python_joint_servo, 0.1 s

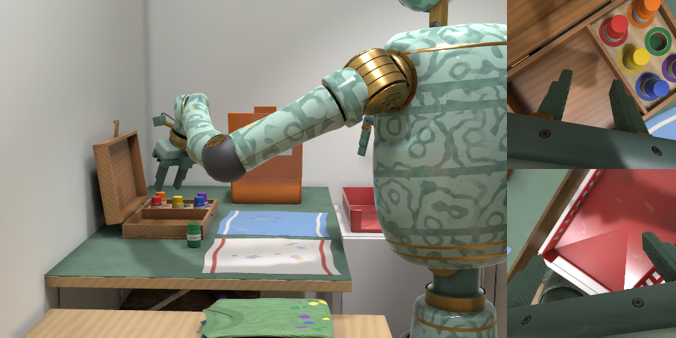R joints 60 63 -48 134 113 -123 105, 402 -274 155, 25 0 -97, -1 -100 0, 110. L joints 55 43 -41 94 77 -99 57, 605 303 105, 48 -2 -88, -10 -99 -3, 44. Torso joints 340. Base. Camera -690 1351 399, 69 -71 -15, -72 -69 0
right.servo_j([1.043, 1.108, -0.846, 2.341, 1.977, -2.153, 1.825])
right.gripper.move(0.110)
left.servo_j([0.964, 0.749, -0.718, 1.637, 1.341, -1.728, 0.988])
left.gripper.move(0.044)
torso.move(0.340)
base.move(0.000, 0.000, 0.000)

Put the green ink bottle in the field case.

right.servo_j([1.044, 1.108, -0.847, 2.342, 1.977, -2.155, 1.827])
left.servo_j([0.861, 0.924, -0.678, 1.822, 1.473, -1.731, 0.969])
